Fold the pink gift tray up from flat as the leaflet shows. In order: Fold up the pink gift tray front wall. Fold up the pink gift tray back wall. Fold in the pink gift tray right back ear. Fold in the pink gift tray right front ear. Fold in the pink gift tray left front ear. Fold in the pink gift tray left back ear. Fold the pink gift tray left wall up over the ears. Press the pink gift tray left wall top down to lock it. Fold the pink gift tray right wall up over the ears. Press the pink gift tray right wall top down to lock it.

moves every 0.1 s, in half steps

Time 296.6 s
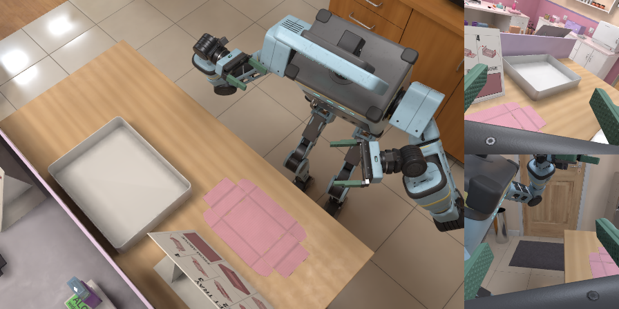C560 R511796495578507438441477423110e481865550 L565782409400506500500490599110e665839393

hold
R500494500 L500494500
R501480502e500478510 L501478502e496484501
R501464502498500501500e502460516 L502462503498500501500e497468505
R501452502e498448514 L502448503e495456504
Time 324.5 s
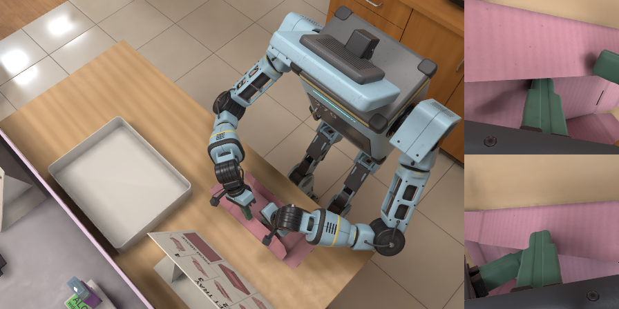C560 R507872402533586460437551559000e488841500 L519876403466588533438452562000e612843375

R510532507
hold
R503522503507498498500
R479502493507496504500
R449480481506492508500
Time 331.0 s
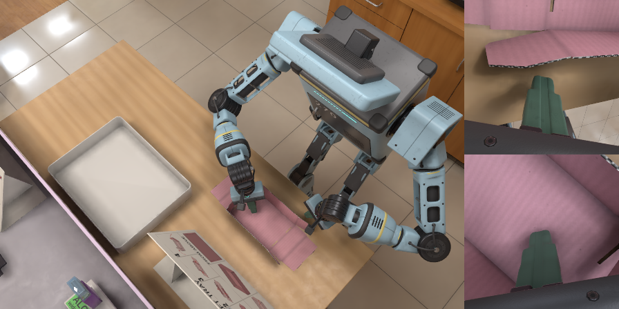C560 R510878412522595478403520488000e484836499 L557873405472592528446460574000e645839369

L496510441
L491506441
L462504441
L433502446
L415502479
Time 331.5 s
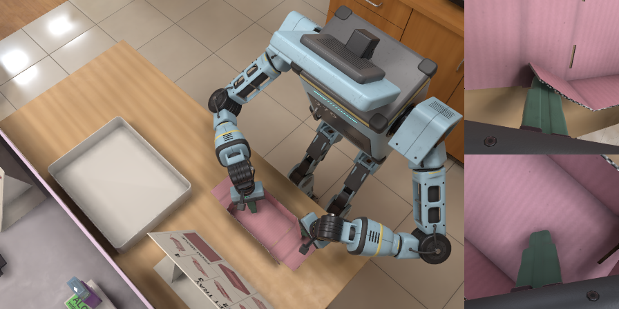C560 R510878412522595478403520488000e484836499 L549875390471591529446460574000e640836367

L413502513
L430502538
L453502552
L478502557
L495502554
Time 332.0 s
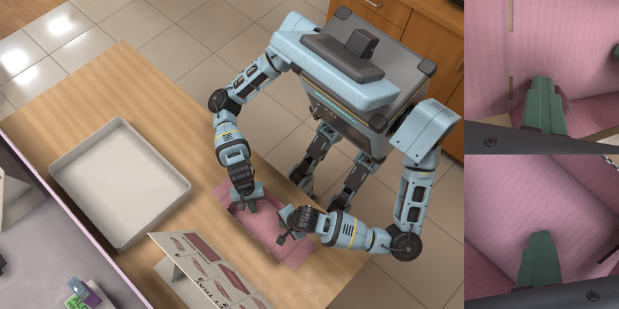C560 R510878412522595478403520488000e484836499 L534875400472592528446460574000e623841371

L501502534
L499502510500500500500
hold
hold
L499500499
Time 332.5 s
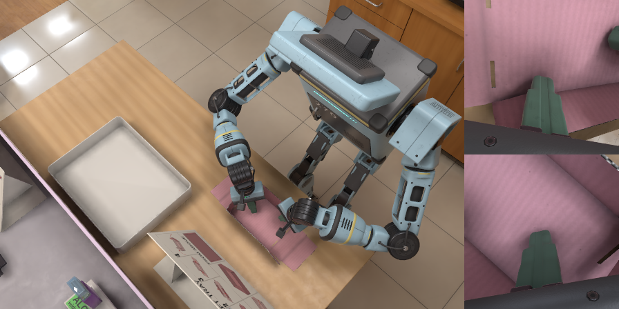C560 R510878412522595478403520488000e483836499 L534875404472592528446460574000e623842372

hold
R499526499 L490490479496506499500
L472470445487518499500
R500526497 L463456423482526499500
L460452414480528497500
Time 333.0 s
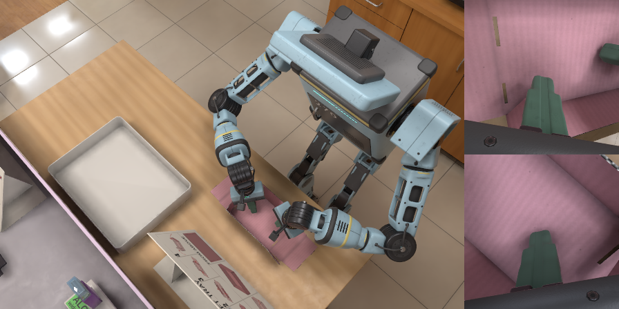C560 R510878412522595478403520488000e484836499 L529869395475594523455467583000e617836368

L463458411479528496500
L465464407479530496500
L465480407479530499500
L463502406479528499500
L468538424479528499500
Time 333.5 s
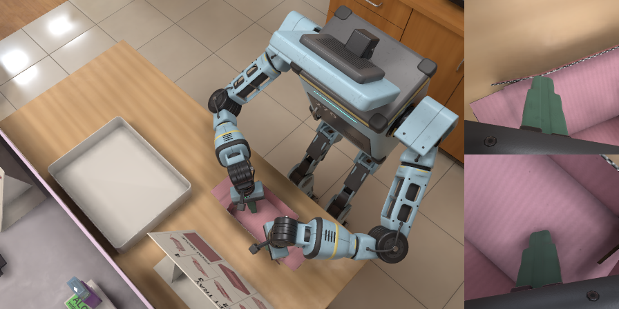C560 R510878412522595478403520488000e484836498 L521861373481598511477484596000e605823363

L474574455479528499500
L505578480483522497500
L551548491
L569522503
L556510526
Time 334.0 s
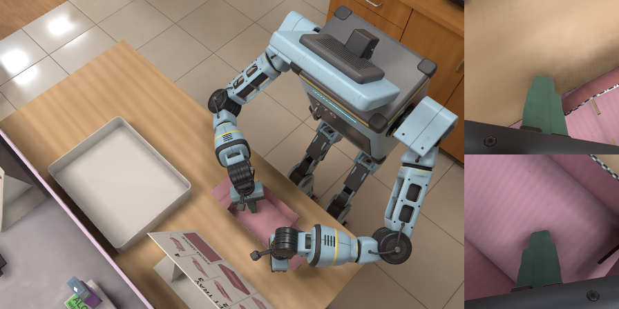C560 R510878412522595478403520488000e484836498 L524875364484599501494498600000e611825362

L537504542500500500500
L532504545
L519502555
L497502569
L467502571
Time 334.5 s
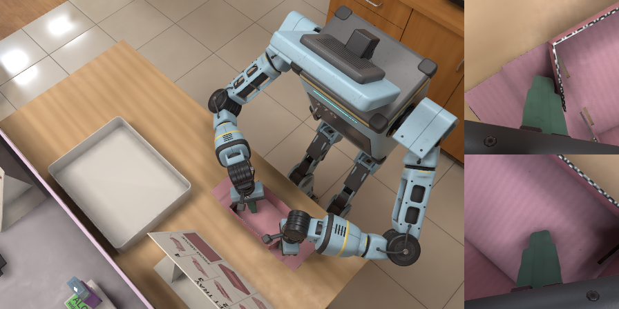C560 R510878412522595479403520488000e484836498 L532875380483599500494499600000e616829363

L443504556
L431504531
L432504510
L453504496
L477502495
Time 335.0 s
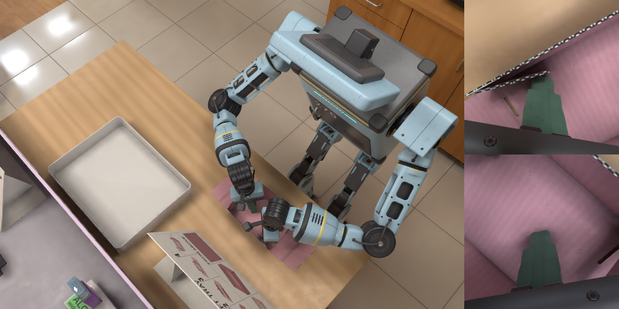C560 R510878412522595478403520488000e484836498 L517876388484599501494498600000e601829369

hold
hold
L507482498494508500500
L525444500487520499500
R500516497 L544422487482526499528
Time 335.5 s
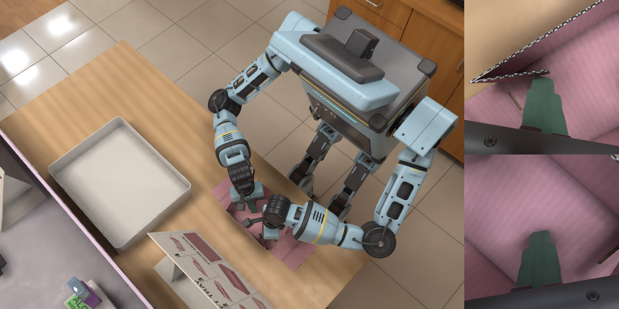C560 R510878412522595478403520488000e484836498 L520870388484599497501503600000e601827367

R500496497 L557424461479530499500
R500472497499494501500 L566438441479530496540
R503446497493478504500 L570454428479530496540
R501434501490468507540 L570472423479530496540
R496434507490466507540 L568490418479530496540
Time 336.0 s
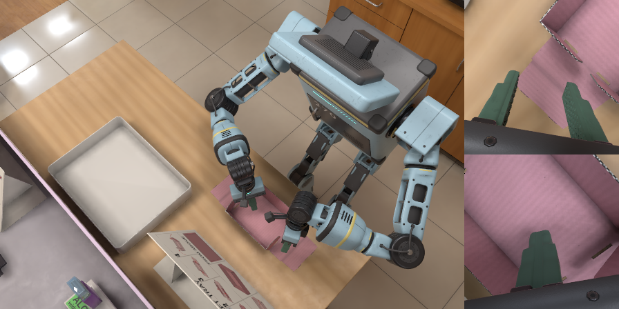C560 R511868411522595478405516474000e481831497 L537855372483597481529524593055e617816356

R485444519490466507540 L563510427479530496529
R471456530490466507540 L560530441479528496500
R461474540492466506540 L549540461477530498500
R457500545492466506540 L531538480479530499500
R461520540492464506540 L515526490484522499500
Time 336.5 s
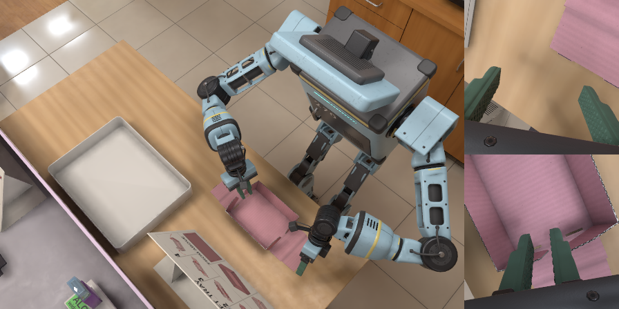C560 R504858418523594476416507446019e474825506 L550860359478592468552539576084e637813353

R471526527490466507540 L504514496493510499500
R483522514493474504540
R494512506497488503529 L500500500500500500500
L500500500
R500500500500500500500
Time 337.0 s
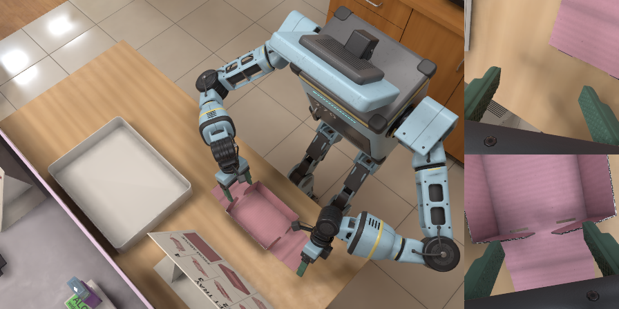C560 R498863424524594476430500429084e473825512 L551863358476590465557543570084e638813353

hold
R500502500
hold
hold
R504502501
hold
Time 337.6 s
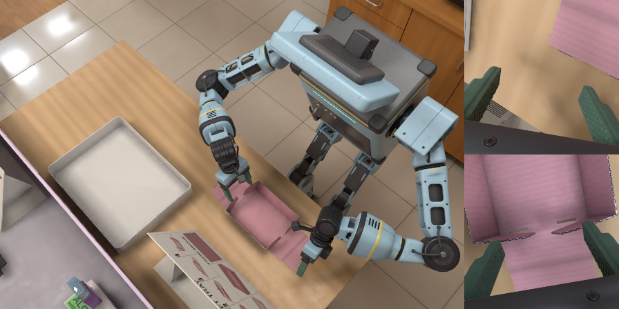C560 R498863424524594476430500429084e473825512 L551863358476590465557543570084e638813353

hold
R500500500
hold
R501502499 L501504501
R507514493 L501518501
R511524489500500500490 L501532501
R508524491 L500536500
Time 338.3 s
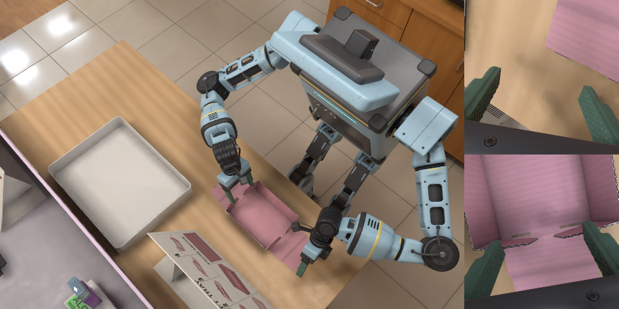C560 R500865422524594475430499429081e474826511 L551866358476590465557543570084e638815354

R503526497501500499473 L500534500
R500528500 L500526500
R499526499503500500485 L500518500
R500528500 L499512499
R500532500 L499510499
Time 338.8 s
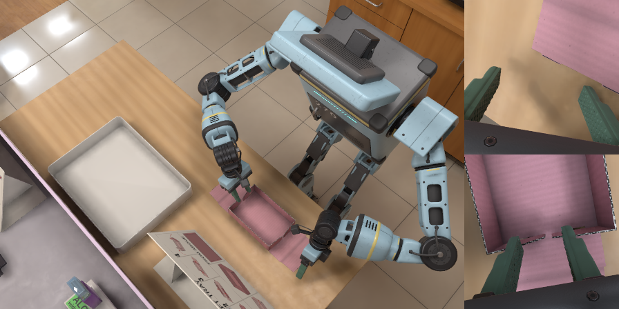C560 R501867422525594476430500428042e474827510 L552872358476590465557543570084e638817355

hold
hold
L489508500
L480504503
L477504506
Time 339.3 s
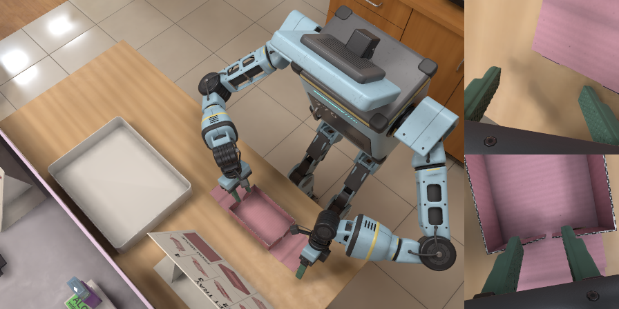C560 R501867422526594476430501428042e474827510 L552872358477591465558542570084e637818355

R500532497 L480502506
L486500503
L490494502
L492486500
L490478502
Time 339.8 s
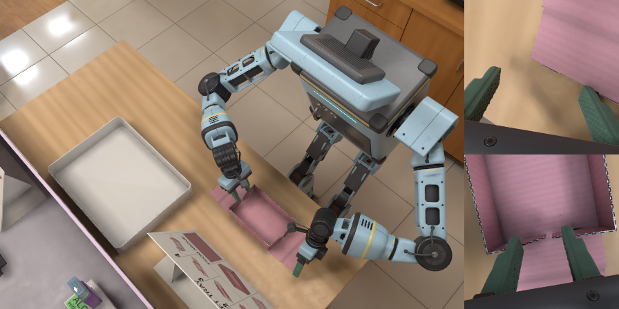C560 R501867422526594477430502428042e474827510 L549871360477591464558542570084e635818355

L487472504
L483468509
L480468512
L480472512
L497484503
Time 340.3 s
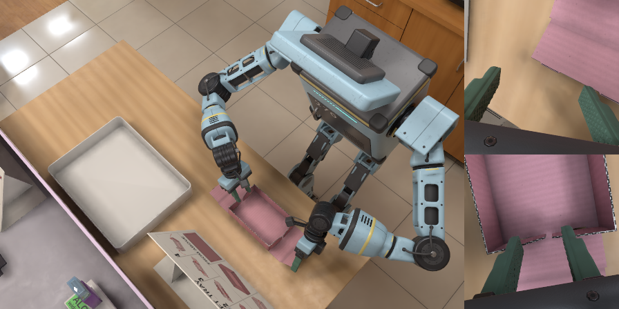C560 R501867422526594477430502428042e475827510 L547863362477591465558542570084e631816354

R499530499 L518496493
R500520500 L535518490
R500512500 L538538489
R499510499 L525544500
L510538507
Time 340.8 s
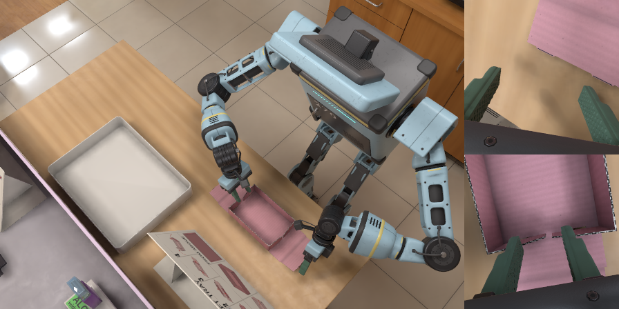C560 R501867422526594477430501428042e474827510 L554868360476590465557543570084e640817354

L496524513503500503500
L487510513507500507500
R500510500 L489490509513500513500
L492476506520500519500
L486464512524500524500
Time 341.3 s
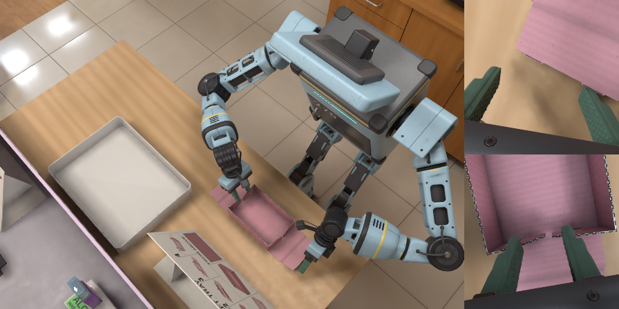C560 R501867422525594476430501428042e474827510 L553869363468591473553541574084e644816355

L482456519524500524500
L468452530523498522500
R500510500 L455450543517498520500
L440454556507500510500
L434464562497500497500
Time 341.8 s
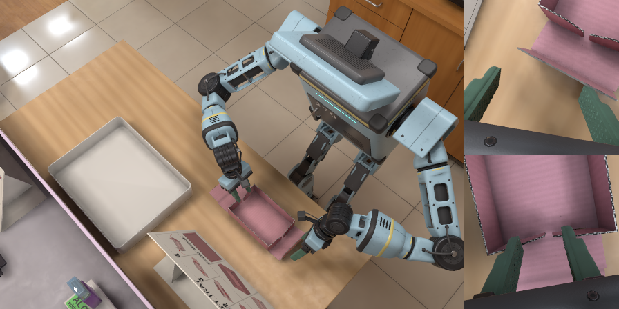C560 R501867422525594476430501428042e474827510 L545857371453587487546537581084e642816354

L427482566489500489500e371516506
L429504565484500485500e364514516
L443530553489500489500
L461550537
R499516501 L474552524496500501500
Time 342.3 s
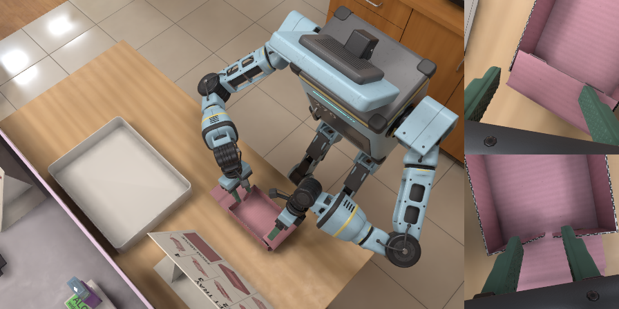C560 R501867422525594476430501429042e474827510 L527859388461590480550539577084e614821359

R499520499 L479546516492498503500
R499526499 L489542500485498504500
R499530501 L501530484480498503500
R499532501 L505522483487498502500
L500506492496500501500
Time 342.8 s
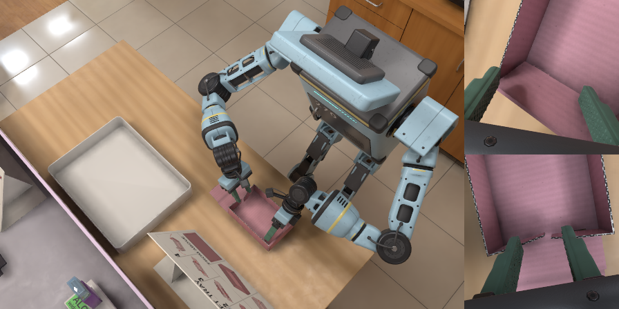C560 R501867421526593476430501428042e475827510 L525867388459586469548549573084e611825362

hold
hold
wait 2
L499502496
hold
hold
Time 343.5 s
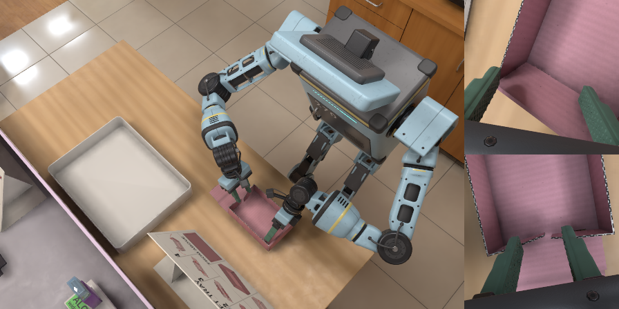C560 R501867421526593476430501428042e475827510 L525867388458585469548550572084e612825362

L497502497
hold
L497502497
L496506499493500499500
L491514497483500495500
R499524501 L491518497482500493500
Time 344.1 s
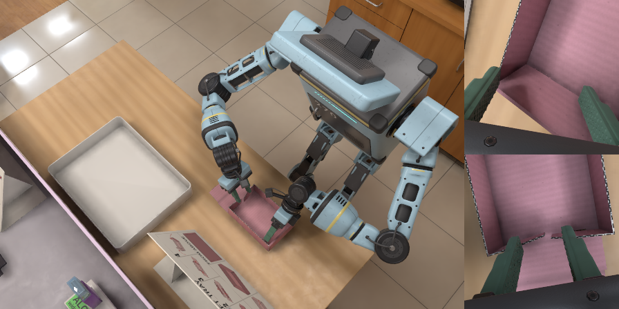C560 R501867421526593476430501428042e475827510 L525868388459585466548552571084e609826363

R499512501 L498518493486500495500
R501500496 L504512493491500494500
R507492487 L506510491
R511504477
R515534470
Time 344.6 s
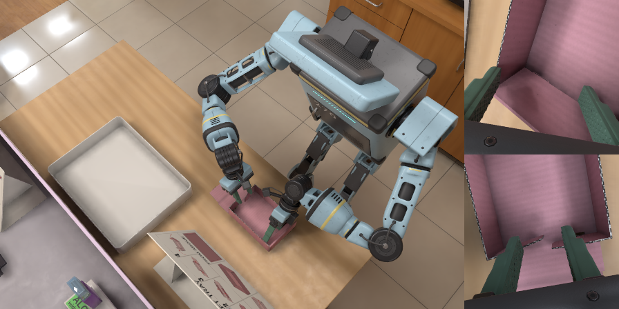C560 R502867419525594476430500429042e475827507 L525870388463583459550556566084e607826364

R518558476
R505574486
R497586492 L501508496
R500572500 L501504493
R500524497 L504498490
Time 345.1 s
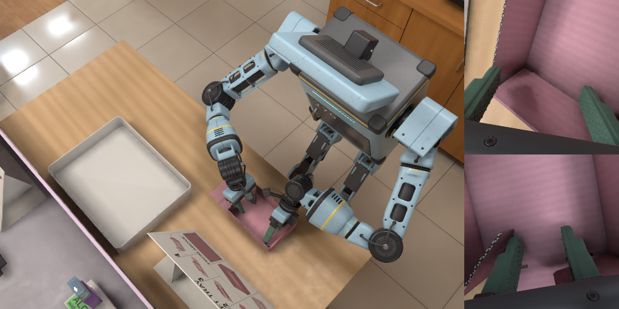C560 R505878415525594476430501429041e478832505 L525870387463583459551555566084e607826364

R501526501 L510498487494500497500
L514498483494500494500
L514500483
L511500486
hold
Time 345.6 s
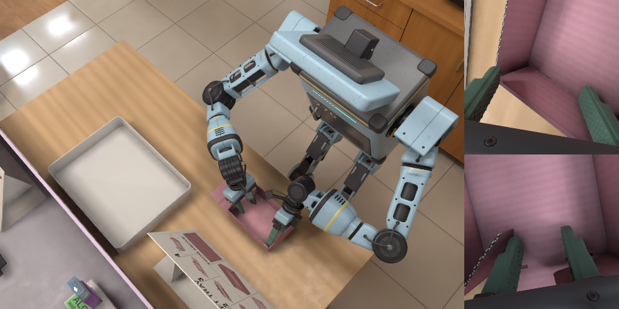C560 R505878415525594476430500429041e479832505 L528869384465583456552556565084e609825362

L504504496504500496500
L503512500513500487500
L504520501515498481500
L504526501512498484500
L506532500511500489500
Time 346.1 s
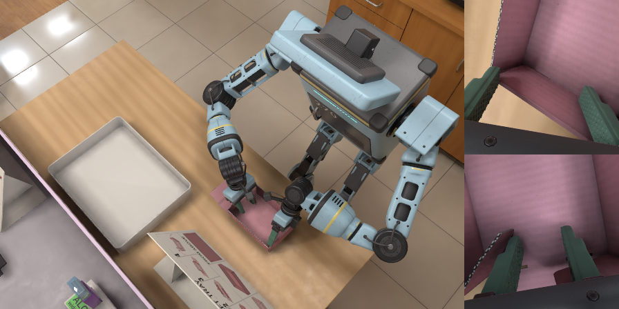C560 R505878415525594475430500429041e479832504 L529869384471588462555548569086e608824362

L506536500
L504530501
L503516503513500493500
L497502509515500496500
L492492517518500501500
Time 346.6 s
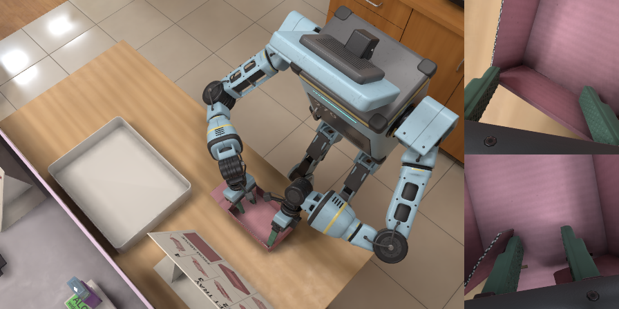C560 R505878415525594476430500429041e478832505 L529869385472589464555546570085e608824362

L492488520517500505500
L494492509
hold
hold
hold
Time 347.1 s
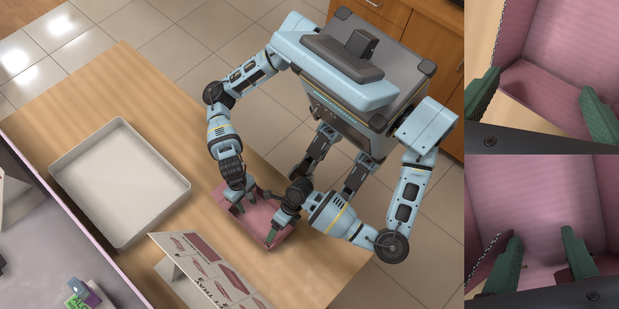C560 R505878415525594476430500429041e479832505 L528867387469590471554542573084e609824362

L493506499494500506500
L489510497487500510500
L489512497483500512500
L490512496483500512500
L496510493487502504500
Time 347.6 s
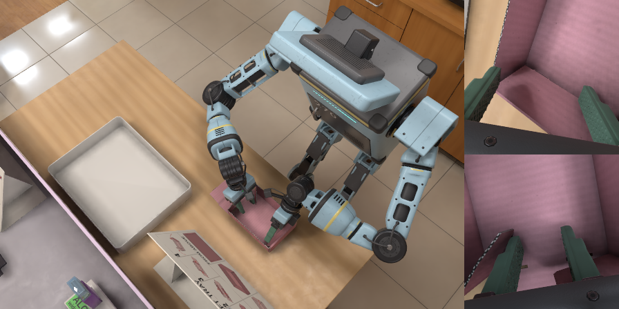C560 R505878415525594476430500429041e479832505 L526869387462584461549554568084e609826363

L503508491491502497500
L508504489494500494500
L511500486496500493500
L512498484
L512500484
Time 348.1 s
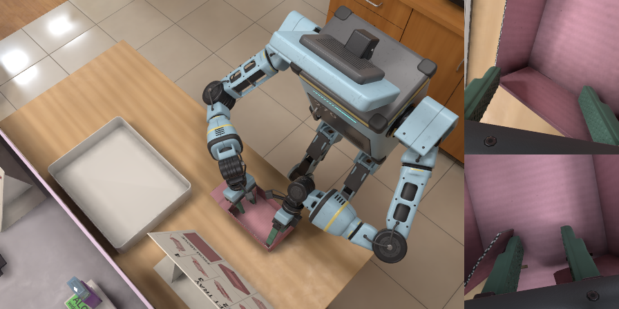C560 R505878415525594476430500429041e479832505 L528869384465583457552556565084e609825362

L508500489
hold
hold
L506508494507498490500
L508516497514498483500
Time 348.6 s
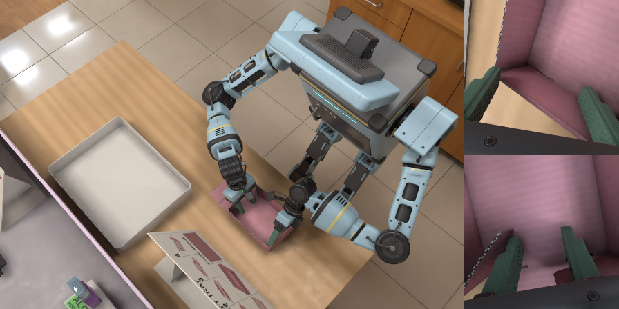C560 R505878415525594476430500428041e479832505 L529869383466584459552554566084e611825362

L510522498512498481500
L510530498511500483500
L510534498508500486500
hold
L507520498510500490500
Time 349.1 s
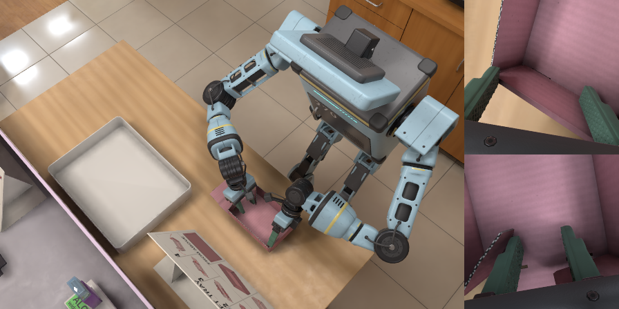C560 R505878415525594475430500428041e479832504 L529870384471588462555548569086e609824362

L503506503513500493500
L499496510516500498500
L493488518516500504500
L493488516
L496494504506500500500
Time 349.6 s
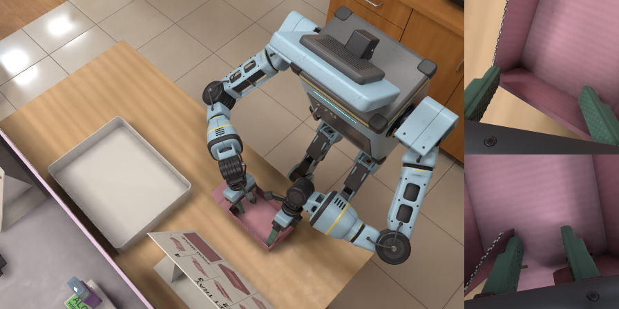C560 R505878415525594476430500428041e479832505 L529867387469590470554543573084e610824361

hold
hold
hold
hold
L497504500
L499504501
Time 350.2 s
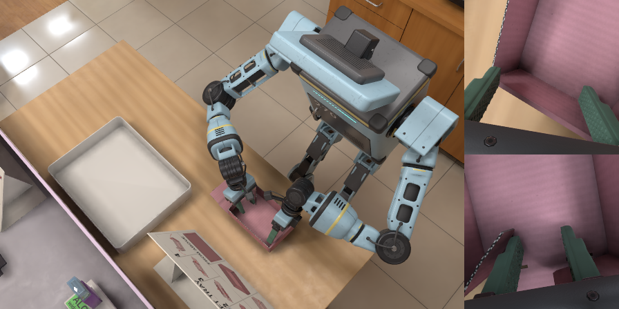C560 R505878415525594476430500428041e479832505 L528867387469591471554541573084e610824361

hold
hold
hold
R496482507 L496500504508486500460
R492440511501502501500 L495500511517474500460
R482414513499502507500 L495498514518472501460
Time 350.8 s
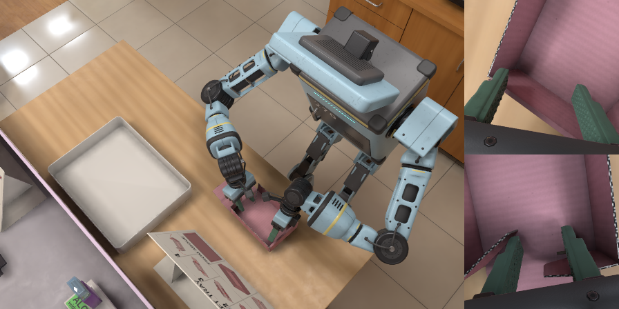C560 R504872416524594476430500429042e477830505 L528867388472593474547537581061e608825362

R476424522500502511505 L496498516520472503460
R471446524499504513500 L496502516521470501460
R465468525499504513505 L495506514520470500467
R462482525500504514500 L495506514520472500500
R462488525500504514506 L495504514521472501500
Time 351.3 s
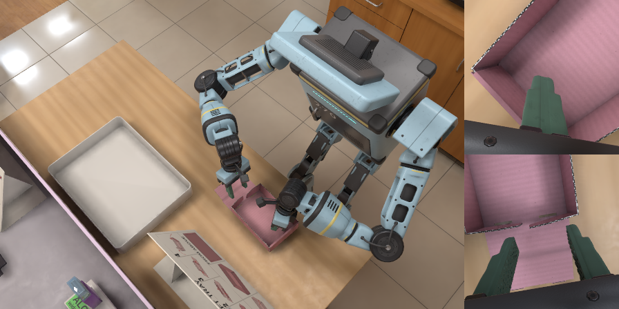C560 R495859423512596475428491431052e471822510 L526867392477596485522520596000e607829366

R461496526500504514500 L496508516521472501500
R459500528502504513505 L495510514520472500500
R461506526502504513500 L496512513520472500500
R459510525500506514505 L496510513518470501500
R462514525500506514500 L497512511520470500500
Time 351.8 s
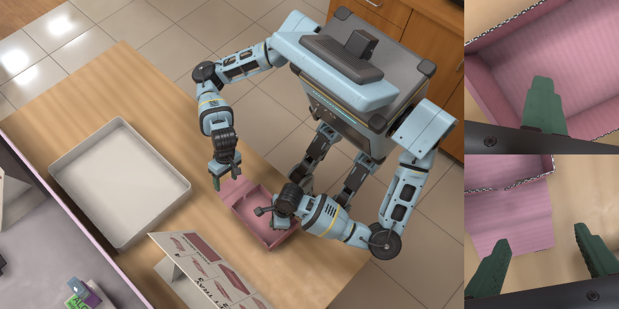C560 R485858429499597475427482434068e469819518 L525869395478598497498502600000e607834369

R464516523499504513505 L496512510521472501500
R465522522499504513500 L496514510521472501500
R468526519500504514506 L497512509518470501500
R471528516500504514500 L499514507518470501500
R472530515500504514505 L497514506521472501500
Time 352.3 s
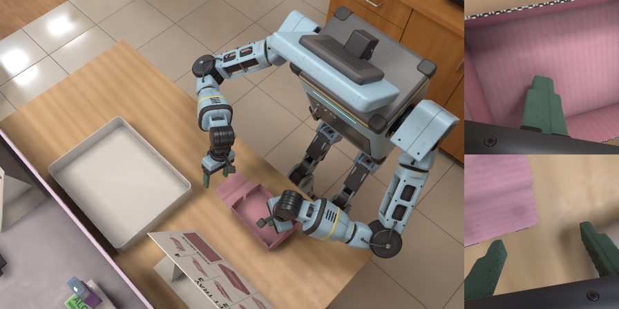C560 R475864435485595474427471437079e469819525 L524872398476597511468482593000e609839373

R475534512500504514500 L497514506521472501500
R480536509499504513500 L497516506520472500500
R487536507499504513500 L499520504520472500500
R490530504499504516500 L499522504518472501500
R496522501500504514500 L501524501518470501500
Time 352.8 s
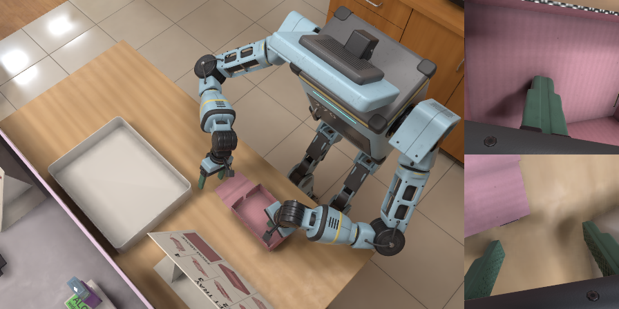C560 R470873438473593475429463440084e471822527 L523876399472593522447466578000e613844376

R499514501499504513500 L501524501520472500500
R499508501500504508500 L503524503513484498500
hold
hold
R520510511500508500500 L500526503
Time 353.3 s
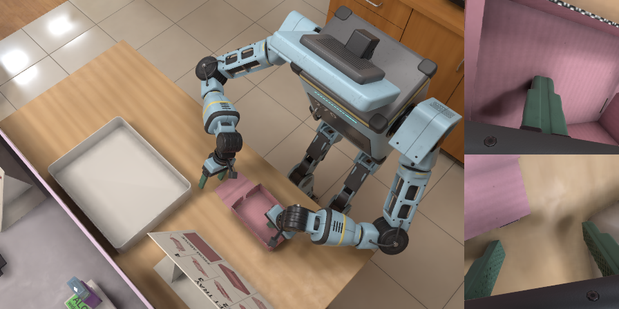C560 R470874438465590476431458442083e472823526 L523877399466590527437457564000e616846378

R538508518499514501500 L499526501
R536508515500510500500
R518508507
hold
hold
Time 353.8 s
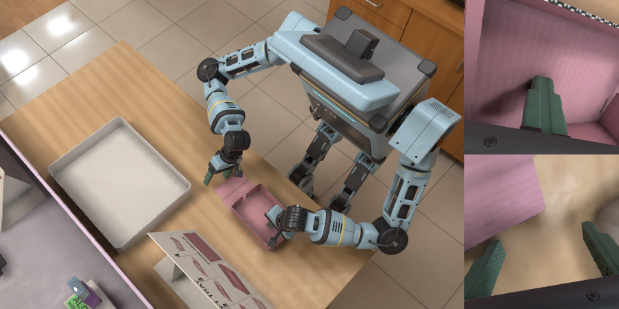C560 R475874441462590477428456447083e473825527 L523877399467590528436457564000e616846378

R508508497
R513506493
R514506488
R513506487
R508502489
